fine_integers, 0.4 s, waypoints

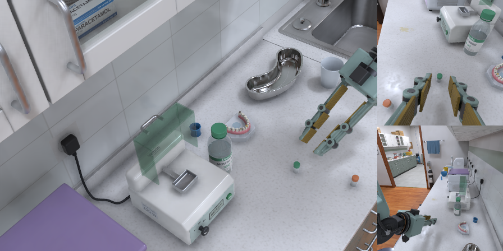R 615 182 945, 24 72 -65, 95 -32 0, 42. Camera 295 949 1870, 48 -49 -73, -76 -64 -8
61523,18162,94523,-20202,-14469,-9265,4160

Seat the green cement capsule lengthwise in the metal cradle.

62529,21686,89327,-19446,-13965,-10087,4159
